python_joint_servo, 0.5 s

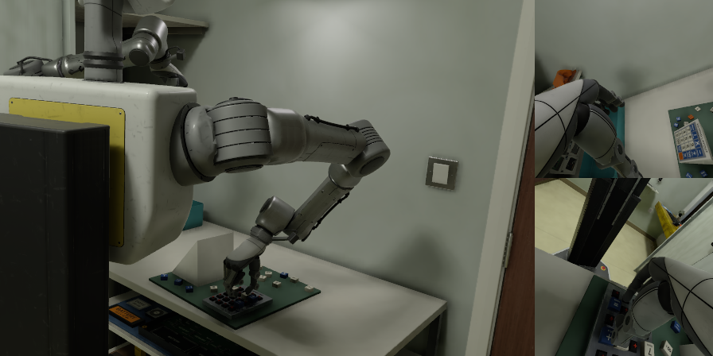R joints 78 42 -118 84 -39 52 57, 474 -116 52, 0 0 -100, -83 56 0, 12, tips 16 31 122, 18 71 124, 7 47 76, -11 43 71. L joints 80 60 -46 128 71 -102 79, 591 159 493, 0 0 -100, -100 0 0, 104, tips 9 10 133, 25 -112 135, 6 -113 135, -11 -113 131. Torso joints 832. Base. Camera -667 -537 621, 93 30 -20, 32 -94 7
right.servo_j([1.368, 0.727, -2.061, 1.471, -0.672, 0.906, 0.996])
right.gripper.move(0.012)
right.move_thumb(0.016, 0.031, 0.122)
right.move_index(0.018, 0.071, 0.124)
right.move_middle(0.007, 0.047, 0.076)
right.move_ring(-0.011, 0.043, 0.071)
left.servo_j([1.391, 1.046, -0.799, 2.241, 1.242, -1.782, 1.376])
left.gripper.move(0.104)
left.move_thumb(0.009, 0.010, 0.133)
left.move_index(0.025, -0.112, 0.135)
left.move_middle(0.006, -0.113, 0.135)
left.move_ring(-0.011, -0.113, 0.131)
torso.move(0.832)
base.move(0.000, 0.000, 0.000)

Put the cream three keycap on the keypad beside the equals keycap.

right.servo_j([1.298, 0.815, -1.991, 1.364, -0.488, 0.719, 1.239])
right.gripper.move(0.014)
right.move_thumb(0.016, 0.030, 0.122)
right.move_middle(0.007, 0.047, 0.080)
left.servo_j([1.390, 1.046, -0.800, 2.242, 1.241, -1.781, 1.377])
